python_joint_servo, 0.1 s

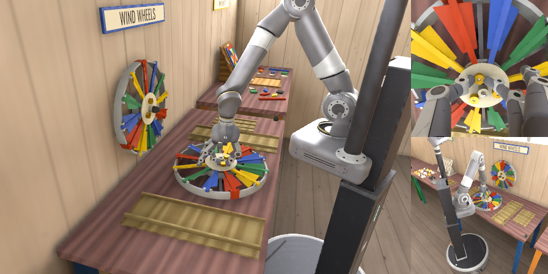R joints -13 28 30 128 -38 34 20, 378 271 882, 2 1 -100, 79 61 2, 18, tips 0 -22 175, 30 96 176, 0 19 177, -30 95 176. Torso joints 770. Base. Camera -291 1060 1520, 63 -63 -46, -70 -71 2
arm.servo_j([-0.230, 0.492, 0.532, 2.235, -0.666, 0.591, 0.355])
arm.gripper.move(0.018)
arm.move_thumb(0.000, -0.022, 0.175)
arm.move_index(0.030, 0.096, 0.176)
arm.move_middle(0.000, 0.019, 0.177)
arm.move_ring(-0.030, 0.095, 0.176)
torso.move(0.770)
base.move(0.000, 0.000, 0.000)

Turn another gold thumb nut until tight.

arm.servo_j([-0.292, 0.481, 0.471, 2.233, -0.626, 0.578, 0.548])
arm.gripper.move(0.002)
arm.move_thumb(0.000, 0.005, 0.162)
arm.move_index(0.030, 0.095, 0.176)
arm.move_middle(0.000, -0.022, 0.154)
